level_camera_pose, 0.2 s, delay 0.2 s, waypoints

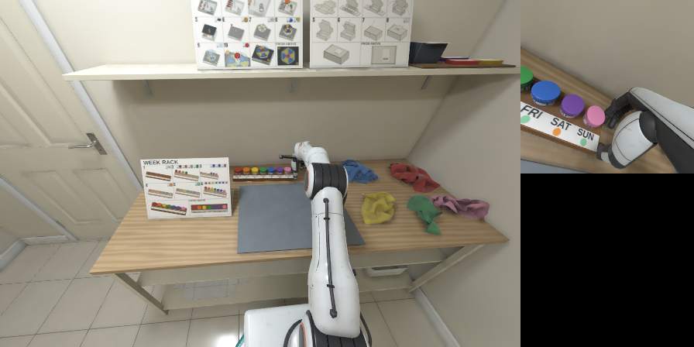R 225 712 875, 3 100 0, 16 0 99, 44, tips 21 34 177, 34 99 178, 9 99 178, -14 57 94, -30 55 85. Base. Camera 737, 0 63 78, 100 0 0
R556678469503600500516500599044t500500500i500500500m500500500r500500500l500500500 B500500500

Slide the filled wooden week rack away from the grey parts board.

R548678468500600500515500599045t507498501i501499500
